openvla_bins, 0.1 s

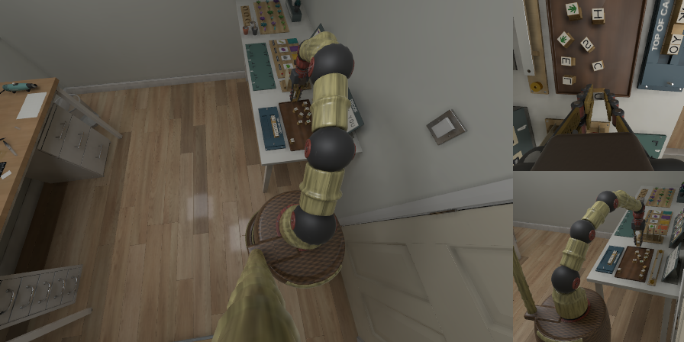R 230 -447 1035, 0 36 93, -97 23 -8, 21. Base. Camera 869, 0 -36 -93

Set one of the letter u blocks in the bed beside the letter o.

123 130 124 128 120 102 22 128 128 128
